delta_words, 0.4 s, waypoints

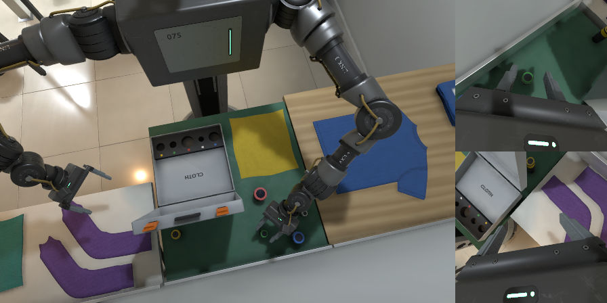R -433 805 103, 46 86 -20, -40 0 -92, 110. L 128 938 -20, -46 71 -53, -76 0 65, 54. Base. Camera 1008, -1 96 29, 100 1 0

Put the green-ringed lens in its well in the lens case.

R right 0 L down 40 near 3 tipaway 0 B500500500
